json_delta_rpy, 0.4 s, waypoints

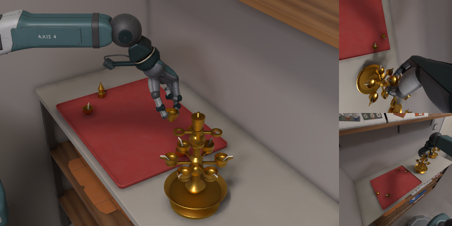R 535 -284 264, -10 -52 -85, 93 25 -27, 18, tips 15 24 124, 15 69 125, 6 45 64. Base. Camera -29 -1129 930, 46 70 -55, 83 -55 0

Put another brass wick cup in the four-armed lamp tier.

{"arm": {"position": {"x": -2.0, "y": -39.4, "z": -0.7}, "rotation": {"roll": -0.3, "pitch": 0.2, "yaw": -2.9}, "grip": 0.03, "thumb": {"thumb_x": 0.2, "thumb_y": 8.3, "thumb_z": -1.7}, "index": {"index_x": 0.3, "index_y": -8.6, "index_z": -1.7}, "middle": {"middle_x": 0.0, "middle_y": 0.0, "middle_z": -0.1}}, "base": {"forward": 0.1, "left": 0.0, "turn_left": 0.0}}
